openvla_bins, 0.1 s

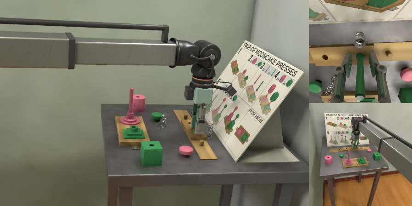R 130 73 1247, -7 94 34, 15 34 -93, 36. Camera 512, 7 -94 -33

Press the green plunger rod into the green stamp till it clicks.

128 128 128 128 128 128 0
